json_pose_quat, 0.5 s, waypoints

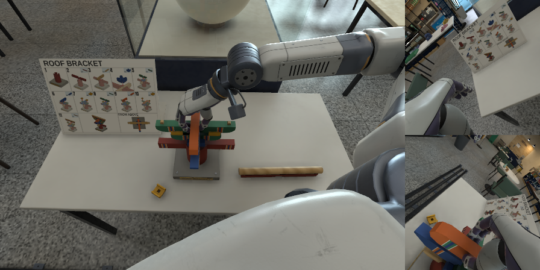R 430 -178 988, 4 0 -100, 48 88 2, 19, tips 15 30 124, 23 64 125, 6 64 125, -10 42 57, -22 41 51. L 429 350 1044, 0 0 -100, -94 34 0, 96, tips 15 12 123, 21 -106 124, 4 -106 125, -13 -107 122, -28 -104 102. Base. Camera 114 -34 1436, 51 -27 -82, -47 -88 0
{"right": {"position": [0.430, -0.178, 0.988], "rotation": [0.018, 0.249, 0.968, 0.003], "gripper": 0.019, "thumb": [0.015, 0.030, 0.124], "index": [0.023, 0.064, 0.125], "middle": [0.006, 0.064, 0.125], "ring": [-0.010, 0.042, 0.057], "little": [-0.022, 0.041, 0.051]}, "left": {"position": [0.429, 0.350, 1.044], "rotation": [0.002, -0.576, 0.818, 0.000], "gripper": 0.096, "thumb": [0.015, 0.012, 0.123], "index": [0.021, -0.106, 0.124], "middle": [0.004, -0.106, 0.125], "ring": [-0.013, -0.107, 0.122], "little": [-0.028, -0.104, 0.102]}, "base": [0.000, 0.000, 0.000]}

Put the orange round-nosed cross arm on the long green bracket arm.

{"right": {"position": [0.429, -0.178, 0.979], "rotation": [0.019, 0.249, 0.968, 0.003], "gripper": 0.018, "thumb": [0.015, 0.029, 0.124], "index": [0.023, 0.065, 0.125], "middle": [0.007, 0.065, 0.125], "ring": [-0.010, 0.043, 0.056], "little": [-0.022, 0.042, 0.051]}, "left": {"position": [0.429, 0.351, 1.044]}}
